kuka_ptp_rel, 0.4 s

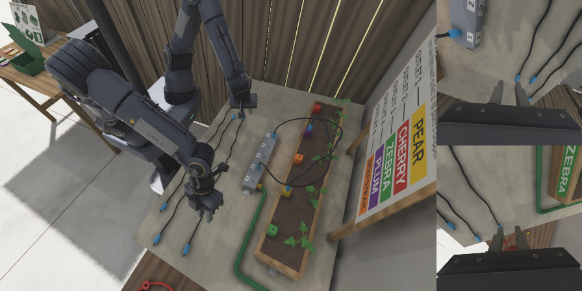R joints -11 33 -20 98 -40 47 -60, 502 -332 144, 10 -34 -94, 98 -13 16, 25. L joints -30 40 -15 110 -38 50 -25, 422 165 102, 2 34 -94, -95 -29 -12, 25. Torso joints 527. Base. Camera 679 -437 769, -35 46 -81, 87 48 -10

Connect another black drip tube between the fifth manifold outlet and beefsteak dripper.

R: PTP_REL {A1 -4.80, A2 8.96, A3 -8.74, A4 5.62, A5 -15.78, A6 -4.94, A7 9.89}
L: PTP_REL {A1 -4.69, A2 10.35, A3 -0.86, A4 -3.04, A5 -2.89, A6 8.07, A7 1.95}
